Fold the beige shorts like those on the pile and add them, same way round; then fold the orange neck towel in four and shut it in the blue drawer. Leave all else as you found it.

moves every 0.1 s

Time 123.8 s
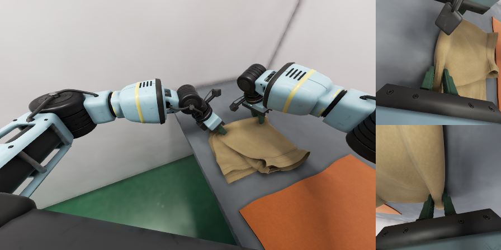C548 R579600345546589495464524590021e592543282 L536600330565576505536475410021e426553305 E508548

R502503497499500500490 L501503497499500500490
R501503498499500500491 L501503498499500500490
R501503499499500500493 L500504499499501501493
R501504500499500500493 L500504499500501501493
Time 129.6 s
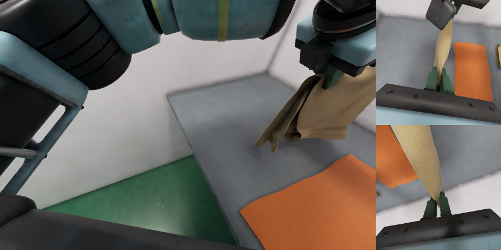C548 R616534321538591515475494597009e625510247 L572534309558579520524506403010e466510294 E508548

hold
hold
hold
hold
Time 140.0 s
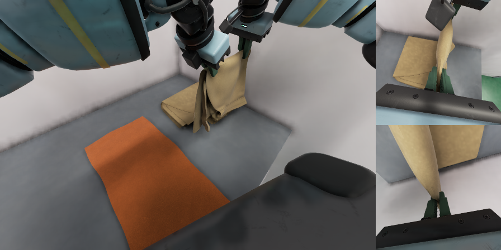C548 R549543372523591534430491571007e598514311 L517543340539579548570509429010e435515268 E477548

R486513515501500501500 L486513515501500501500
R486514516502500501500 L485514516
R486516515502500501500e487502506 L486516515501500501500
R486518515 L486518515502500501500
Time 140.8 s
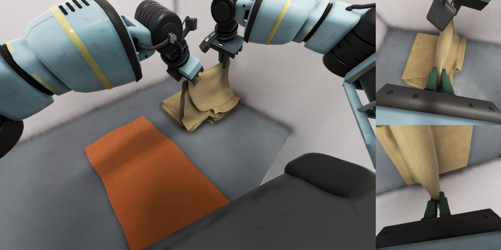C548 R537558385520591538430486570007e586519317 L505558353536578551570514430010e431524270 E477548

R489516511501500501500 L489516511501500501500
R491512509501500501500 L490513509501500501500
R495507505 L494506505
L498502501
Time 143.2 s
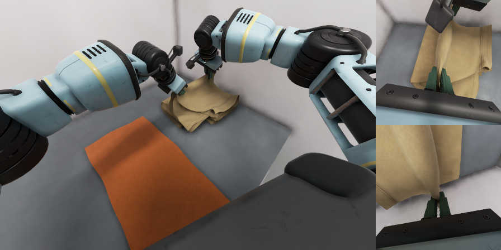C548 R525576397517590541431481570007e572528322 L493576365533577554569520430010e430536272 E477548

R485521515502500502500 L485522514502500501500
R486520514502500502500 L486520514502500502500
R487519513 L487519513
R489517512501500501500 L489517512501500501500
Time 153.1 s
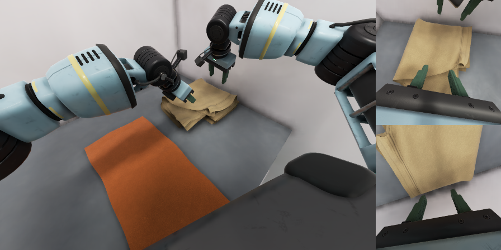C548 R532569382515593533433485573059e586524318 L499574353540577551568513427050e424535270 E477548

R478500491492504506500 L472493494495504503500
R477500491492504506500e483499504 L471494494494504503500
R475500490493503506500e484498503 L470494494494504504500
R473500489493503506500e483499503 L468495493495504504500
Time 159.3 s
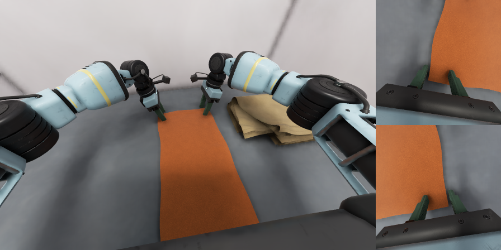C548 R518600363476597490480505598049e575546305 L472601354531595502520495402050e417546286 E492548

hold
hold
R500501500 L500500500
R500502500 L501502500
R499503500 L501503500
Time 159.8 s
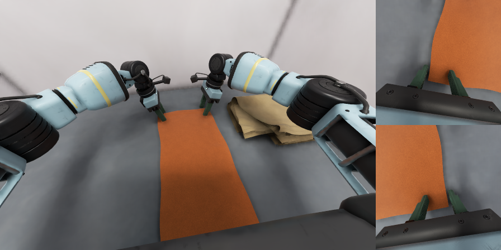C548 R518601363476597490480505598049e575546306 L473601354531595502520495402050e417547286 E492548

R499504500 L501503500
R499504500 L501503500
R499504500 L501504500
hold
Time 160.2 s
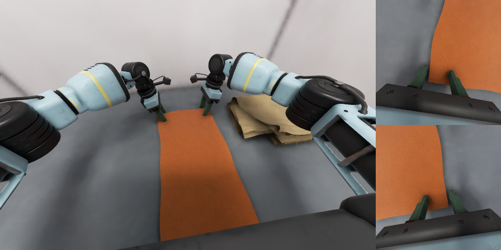C548 R518601364476597490480505598049e574546306 L473602354531595502520496402050e417547286 E492548

L501503501
hold
hold
L500504500
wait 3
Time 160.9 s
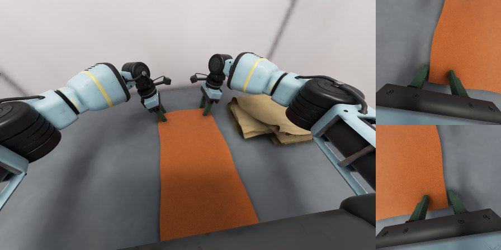C548 R518601364476597490480505598049e574546306 L473602354532595502520495402050e417547286 E492548

R500504497498500500490 L500503498497500500490
R500504495496500500500 L501503496495500499500
R500504496496500499500
hold
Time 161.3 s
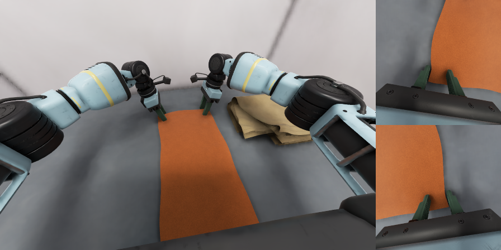C548 R518601363476596487480508598040e574546306 L473602353532595499520492402041e419547286 E492548

hold
R500504497
hold
hold
R500504495497499500490 L501504495497500500490
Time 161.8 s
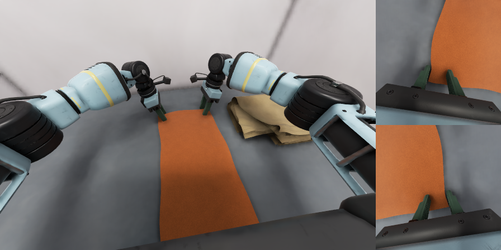C548 R518601363476596487480508598040e574546306 L473602353532595499520492402041e418547286 E492548

R501504493496499500500 L502504493496500500500
R501505493
R501504495498500499500 L501504496498500499497
hold
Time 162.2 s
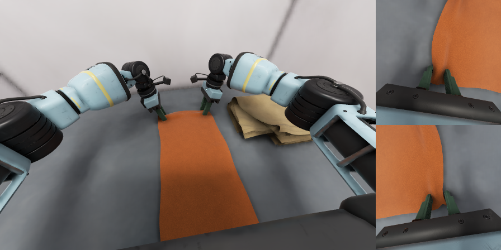C548 R518601362476596486480509597031e574546306 L473602352533594497520490403029e418547286 E492548

L501504497
R500504497
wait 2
R501504495496500499490 L502504495496500500490
R501504493495500499500 L502504493495500500500
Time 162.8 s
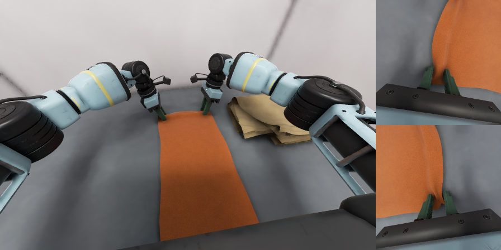C548 R518601361477596484480512597021e574546306 L473602352533594495521488403020e418547286 E492548

L502504494
R500505496498500499497
hold
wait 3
R500500500500500500500 L500500500500500500500
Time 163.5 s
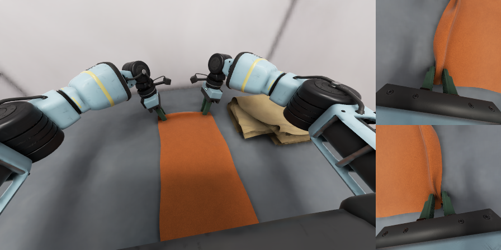C548 R518601360477596483480513597019e573546306 L474602351533594495521487403020e419547286 E492548

hold
hold
hold
hold
R500501498500500500481 L500501498500500500481
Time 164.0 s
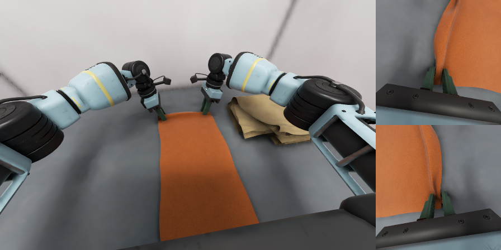C548 R518601360477596483480513597018e573546306 L474602351533594495521487403019e419547286 E492548

R501502497 L501502497
R501502497
L500502499
hold
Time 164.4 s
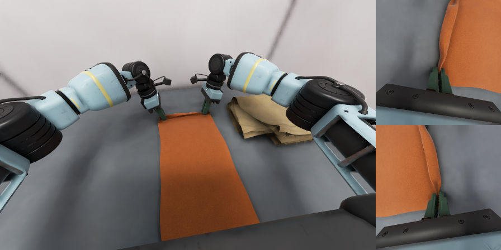C548 R518601359477596483480512597006e575546306 L474602350533594495520488403005e417548286 E492548

hold
R501499499 L500498499
R501495497499499500500 L500494496
R502490493500499500500 L501489492
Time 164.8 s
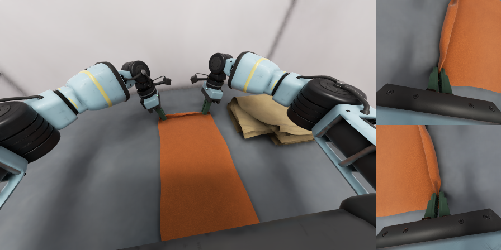C548 R519600359477596482480513597006e575546305 L474601349533594495521487403005e416547285 E492548

R502486488 L502485488501500500500
R503482484502500501500 L503482484502500500500
R504479481503500501500 L504480481502500500500
R505477479503500501500 L504477479502500501500
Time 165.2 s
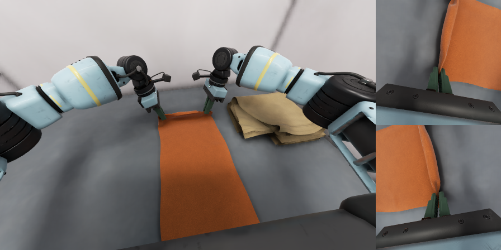C548 R520592352477596486480510598006e585543304 L475593343532595497521490403005e409543283 E492548

R505477477502499501500 L504476477502500501500
R505475475502499501500e522486493 L504476476503500501500
R504474475502500500500 L504475475503500500500
R505474475503500500500 L504474475503500500500
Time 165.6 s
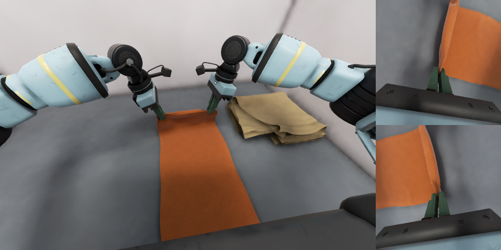C548 R522582342476597490480506598005e595537300 L477582332531595502521495402005e402538280 E492548

R505474475503500501500 L504474475503500501500
R505474475503500501500 L505475475503500501500
R505475476502500501500 L505475475502501501500
R505476476502500501500 L504476476502501501500
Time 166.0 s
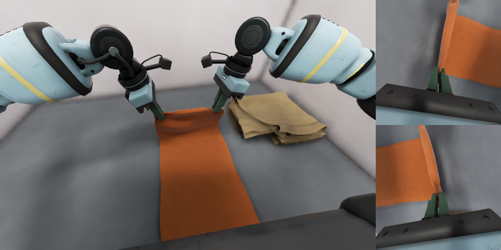C548 R524571331475597494480501598005e603533296 L479571322530595506521499402005e398532277 E492548

R505477475503500501500e508495496 L504477476503500501500e493482493
R505479475503499500500e513487490 L505480475503500500500e497488496
R505483476503500501500 L505482475503500500500e493487493
R504486476503500501500 L504487475503500501500
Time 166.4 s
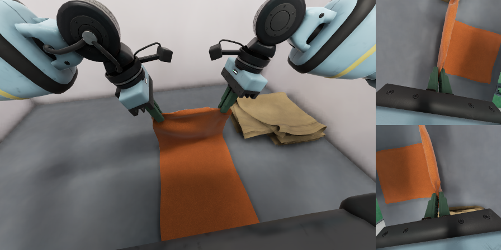C548 R526562321474597499480496598005e609529292 L481563311530595510520504402005e395526275 E492548

R505492476503500501500 L504491476503500501500
R505497477 L504497478503500501500
R504501479502500500500 L504502479503500500500
R503505481503499500500 L503505481502500500500
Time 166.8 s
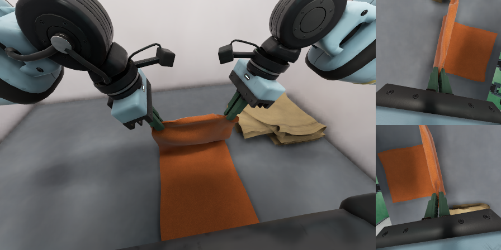C548 R528560311473596502480492598005e613528289 L483561301529595514521508403005e393523273 E492548

R503507483 L503507483502500501500
R503508487501500501500 L503508487
R503507491501500501500 L502507490
R501504495 L501504495501500500500
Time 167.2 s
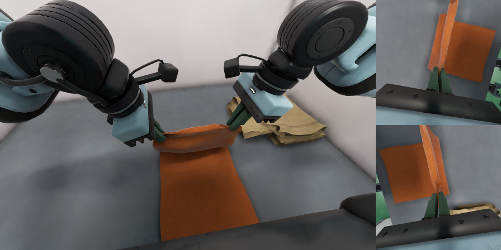C548 R529564305472596504480490597005e617529286 L484564295528595516521510403005e393523273 E492548

R500501498
hold
hold
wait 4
R500500500501500500500
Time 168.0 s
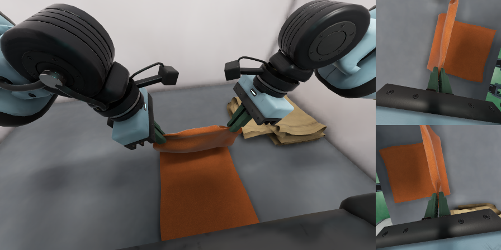C548 R529564304472596504479490597005e617530286 L484564295528595516521511403005e393523272 E492548

R500500501 L499500501 B499500500
R499500502 L499500502 B498500499
R499500503 L499500503 B497500499
R499500504 L498500503 B496500499
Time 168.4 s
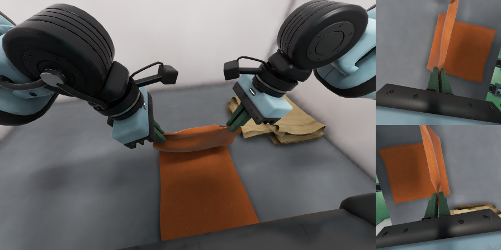C548 R529564305472596505479489597005e617530286 L484564296528595516521511403005e393523272 E492548

R498500506 L498500505 B495500498
R497500507 L497500506 B494500498
R497500507500499500500 L497500506 B493500498
R497500508 L497499507501499500500 B492500497
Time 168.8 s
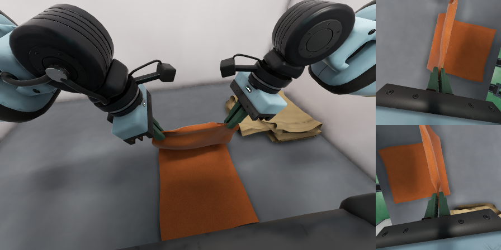C548 R528564308472596504479490597005e615530288 L483565298528595516521511403005e392524272 E492548

R497500509 L497499509 B491500497
R496500511 L496500510e498498498 B490500497
R496500511501499500500e495497503 L495500510500499500500 B490500497
R495499512 L495499510 B489500496
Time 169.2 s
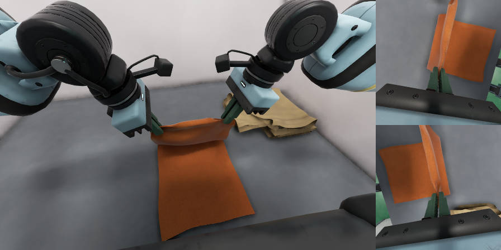C548 R526564312472596504478490597005e613529289 L481564302528594517522511403005e392523272 E492548

R495499513501499500500 L495500511 B488500495
R495501513 L495501512501499500500 B487500495
R495500515500499500500 L494500513 B486500496
R494500515 L494500513500499501500 B486500496
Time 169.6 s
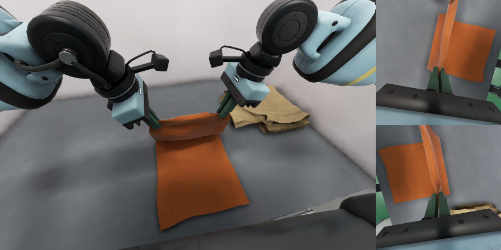C548 R524563318472596504476490597005e609529292 L479564307528594518523511403005e391524272 E492548

R493500515 L494500514500499501500 B485500495
R493500516501499500500 L494500515500498500500 B484501494
R493500516 L493499514 B484501494
R492500517501499500500 L492499515501499500500 B484500495
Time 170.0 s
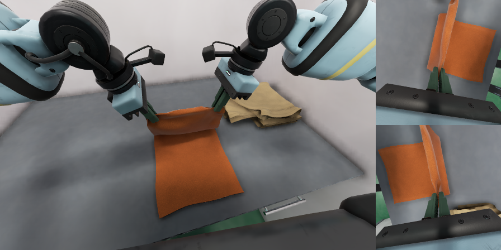C548 R521563325472596503475489596005e605529295 L476564313527595518525511404005e392525272 E492548

R493500518500499500500 L493500516501499500500 B484500495
R493500518500499500500 L493500516 B483500494
R492500518501499500500 L493500515500499500500 B483500494
R492500517501498500500 L492500515 B482500494
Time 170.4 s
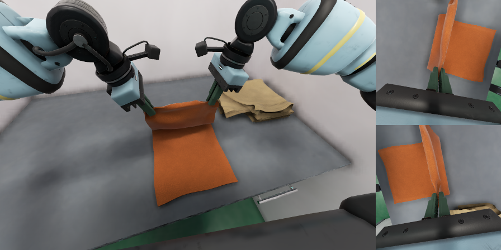C548 R517563332472596503474490596005e599530298 L473564320527594518526511404005e392526272 E492548

R492500518e487496505 L492500516501498501500 B482500494
R492500518501499500500 L492500516 B483500494
R492499518501499500500 L492499516501499500500 B483500494
R492501518 L492500516500499500500 B483500494
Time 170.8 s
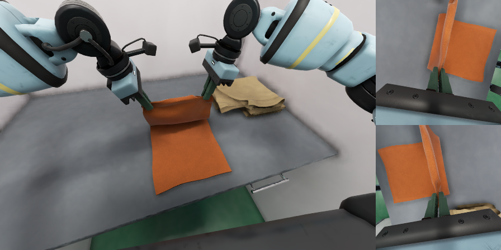C548 R514564340472596502472489595005e593529300 L470564327527595519528511405005e393527273 E492548

R491500518500499500500 L492500516500499500500 B483500494
R492500517 L493500515501499500500 B483500495
R492500517501499500500 L492500516501499500500 B483501495
R492500516501499500500 L492500515500498500500 B484501494
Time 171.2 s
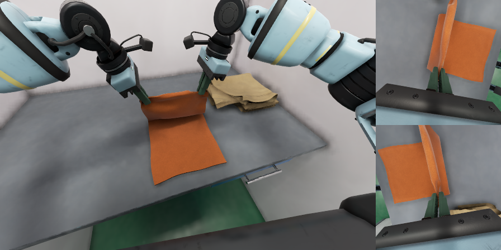C548 R510564347472596502470490595005e586529302 L466564334526594519529511405005e394528274 E492548

R491500516501499500500 L492500514 B484500494
R492500516501499500500 L493500513 B485500495
R494499515501499500500 L494500513501499501500 B485500495
R493499514 L493500513 B486500495
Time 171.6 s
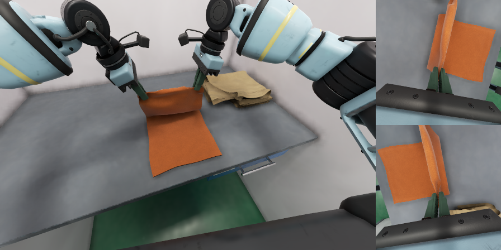C548 R507564354472596502469489594005e578529304 L463564340526595519531511406005e395528275 E492548

R493500514500499500500 L493500512501499500500 B487500496
R494500514500499500500 L493499512 B487500496
R494500512 L494500511500499500500 B488500496
R494500511501499500500 L494500510 B489500496
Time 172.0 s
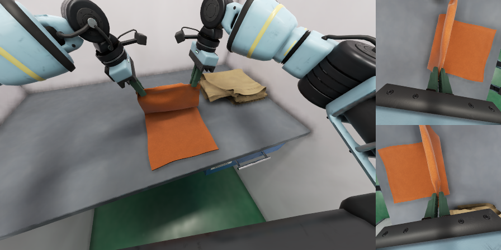C548 R504564360472596501468490594005e571529305 L461564345526594520532511406005e397529276 E492548

R494500510 L495500509 B490500496
R495500510 L495500509501499500500 B490500497
R495500509 L496500508 B491500497
R496499508501499500500 L496499507 B492500497
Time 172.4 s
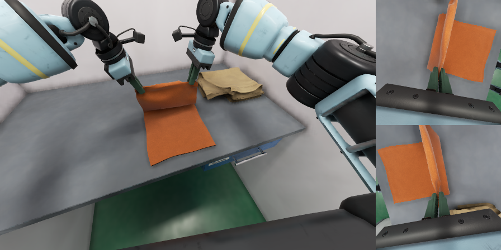C548 R502564364472596501467490594005e564529305 L459564348526594521533511406005e398529277 E492548

R497500507 L497500506 B493500498
R497500506 L497500505500499500500 B494500498
R497500505 L497500504 B496500498
R498500504 L498500503e502496501 B497500499
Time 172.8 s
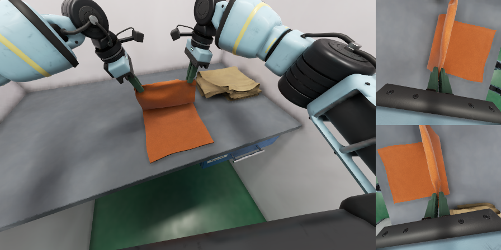C548 R501564366472596501466489593005e560528305 L457564351526594521534511407005e399529278 E492548

R499500503 L499500503 B498500500
R500500502 B498500500
hold
hold
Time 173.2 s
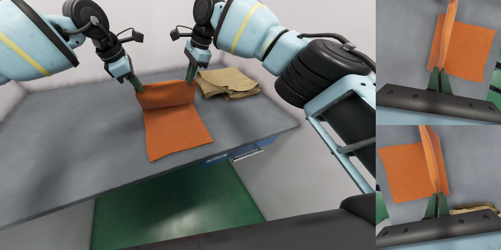C548 R500564367472596501466489593005e559528305 L457565351526594521534511407005e400529278 E492548

hold
hold
R500500500 L500500500
hold
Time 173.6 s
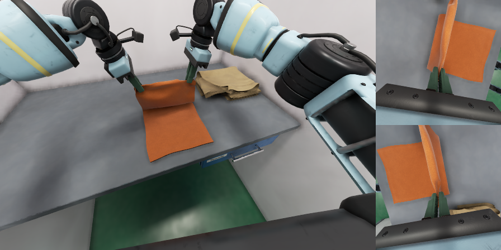C548 R500564367472596501466489593005e559528305 L457565351526594521534511407005e400529278 E492548

hold
hold
R501503497502500501500 L501503496502500501500
R502507492503500502500 L503507492503500502500
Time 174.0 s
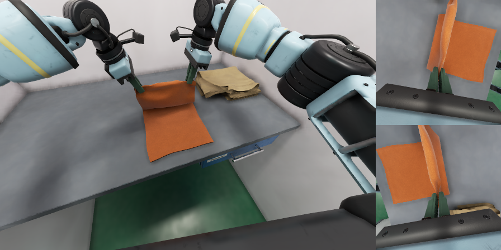C548 R501565366472596503466487593005e561529305 L458566350525594522534513407005e399529277 E492548

R505511487505500502500 L504511487505500502500
R506514483506500503500 L506514483507501502500
R507517478508500503500 L507518479508501502500
R508519476508500503500 L508520476508500503500
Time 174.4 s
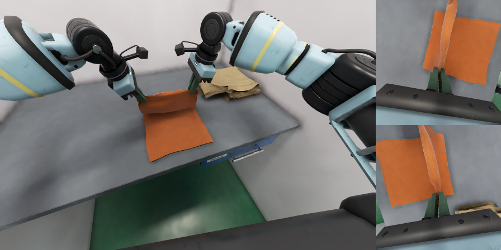C548 R503572358469594513467477591005e577534305 L460572342522592531533523409005e392531274 E492548

R509521475509499504500 L508521475509500504500
R509522474509499504500e538511490 L509521475509500503500
R509522473509500504500 L509522474509500503500
R508522473509500504500 L509521474510500503500
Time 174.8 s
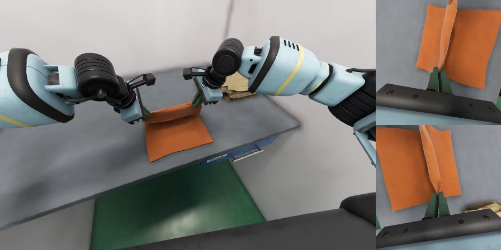C548 R507582346463589527469461587005e597541299 L464583330517587546532539414005e386535270 E492548

R509522474509499504500 L508522474510500504500
R509522474509499504500 L509521475509500504500
R508520475509500504500 L508520476509500503500
R507519477508500503500 L507520477508500503500e501509502
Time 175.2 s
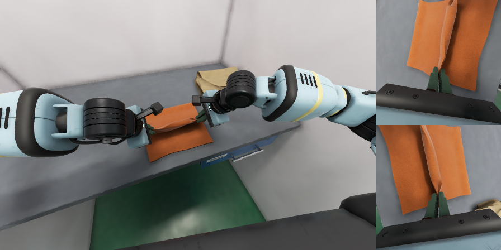C548 R511590337459583537471449581005e606546295 L467591321513582556530550419005e386539270 E492548

R507516480507500502500e515509490 L506517480507500503500
R506514483506500502500e515508490 L506514484507500503500
R505511486506500503500e511508491 L506512486506500502500
R504511488504500502500 L504510488504500502500
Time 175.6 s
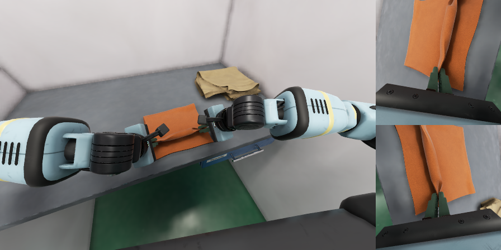C548 R513596330456578544472442576005e612550291 L470597314510577563528558424005e388542271 E492548

R503507491503500501500 L502507491503500502500
R502505494503500501500 L502505494503500501500
R501503497
hold
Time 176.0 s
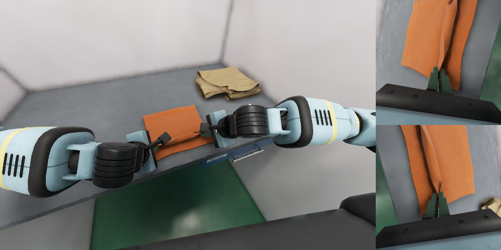C548 R514598327456577546473439575005e614552289 L471598311510576565527561425005e389545272 E492548

L500500500
R500500500
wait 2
R501497498499500499517 L500496498499500500517
R502493497497500499500 L500493496497500500500
R502492496495500498500 L501493495495500499500
